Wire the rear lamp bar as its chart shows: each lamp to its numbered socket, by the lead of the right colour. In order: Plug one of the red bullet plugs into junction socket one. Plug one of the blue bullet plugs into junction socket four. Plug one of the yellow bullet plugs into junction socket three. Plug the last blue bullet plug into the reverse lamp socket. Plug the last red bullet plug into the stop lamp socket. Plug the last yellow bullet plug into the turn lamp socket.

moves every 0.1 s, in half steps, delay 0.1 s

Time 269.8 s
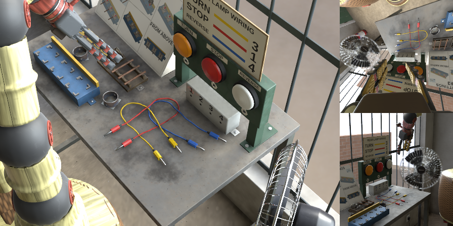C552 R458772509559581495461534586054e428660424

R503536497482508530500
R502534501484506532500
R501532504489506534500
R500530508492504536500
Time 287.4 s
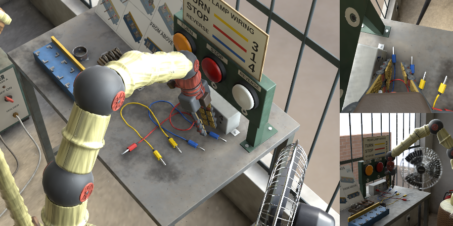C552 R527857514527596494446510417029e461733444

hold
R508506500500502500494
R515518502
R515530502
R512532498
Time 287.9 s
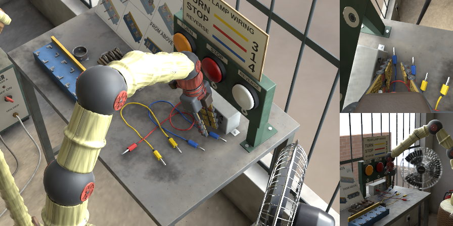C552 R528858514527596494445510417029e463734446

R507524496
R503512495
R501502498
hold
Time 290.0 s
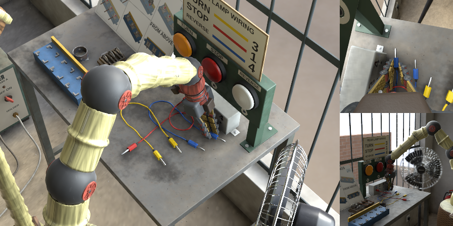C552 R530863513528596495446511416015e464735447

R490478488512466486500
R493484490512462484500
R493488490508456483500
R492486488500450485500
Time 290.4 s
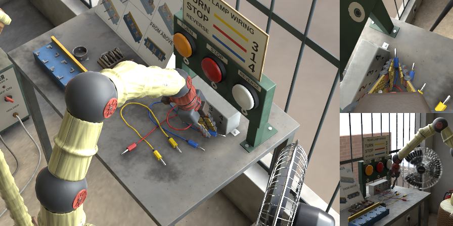C552 R528860511537592512472523407015e458730438

R490486488493444490500
R490486486488442493500
R492486486486442494500
R492488488484442496500
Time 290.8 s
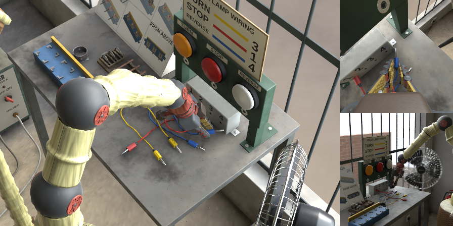C552 R526857509537590522514518403015e454727431

R492490488480446502500
R493490490477452507500
R494492493476454511500
R496496495477458513500
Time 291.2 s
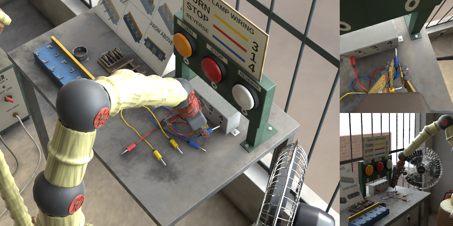C552 R525856507527594521550505413015e455725429

R504500499484472511500
R509504503493488504500
R507502502498496501500
hold
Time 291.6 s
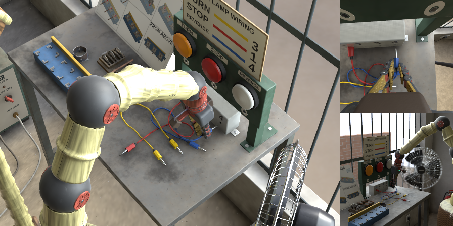C552 R526857508518597515564500423015e459727432

hold
R499496498
hold
hold
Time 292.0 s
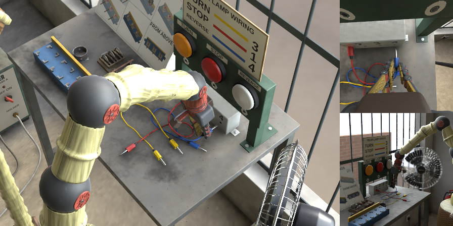C552 R526857508518597515564500423015e460727433

hold
hold
R504494501502498499500
R510494505
R512496507
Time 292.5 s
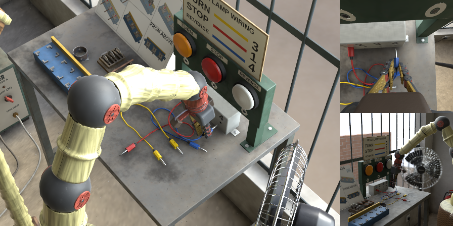C552 R527856508518597516564500424015e460727433

R512496507
R513496509
R513496509
R515496510501500498500
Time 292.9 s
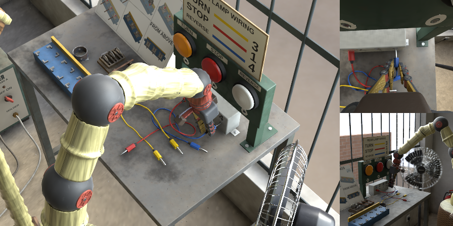C552 R529856510518597516565500424015e462728434

R515496510
R516496512
R519496513
R519496513
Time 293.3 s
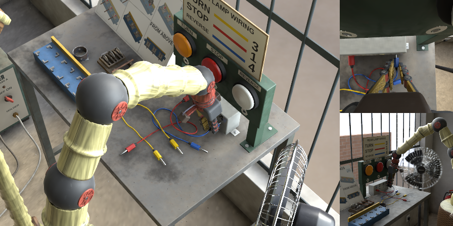C552 R532856513518597515565500424015e464730437

R522498517
R521498515
hold
R507496502
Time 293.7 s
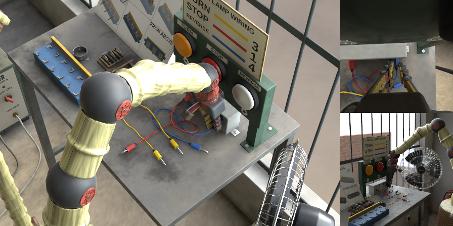C552 R534856515518597515565500424015e466731439

R502496499
hold
hold
R502496499501500498514
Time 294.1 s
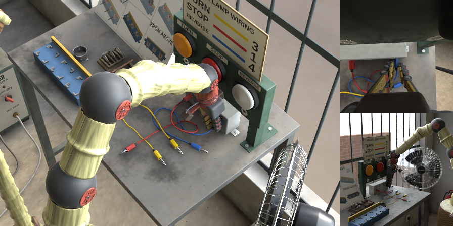C552 R534857515518597515565500424015e466731438

hold
hold
hold
hold
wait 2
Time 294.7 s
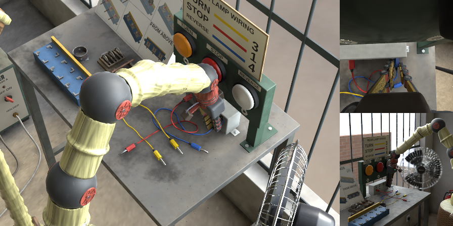C552 R534857515518597515565500424015e465731438

hold
hold
hold
hold
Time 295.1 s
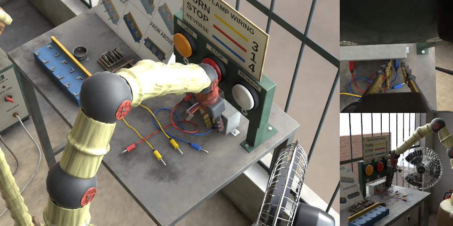C552 R535857515519597516565500424029e465731438

hold
R496484495
R491472490
R481454485505510496500
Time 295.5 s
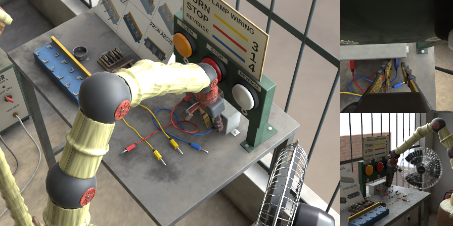C552 R534855515519597516565500424029e465730438

R471446479508522493500
R467456481514534490500
R468476484519544488500
R471492486524548489500
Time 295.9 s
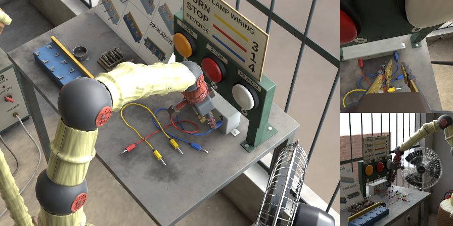C552 R528846511528594519549503413029e456725429

R469494486524550491500
R464496486524554497500
R461496487521558502500
R461496487521562506500
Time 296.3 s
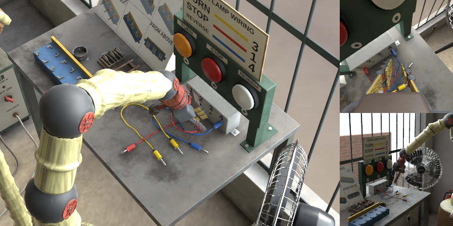C552 R521846509541589522513518403029e448723423

R461498487519562509500
R461498487522562510500
R463500488522560512500
R463502488519558515500
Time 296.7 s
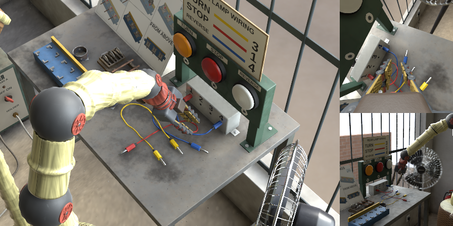C552 R513846506544588517468533411029e443723421

R466504491513556517500
R474506495502548520500
R480506497492538523500
R484508501487532525500
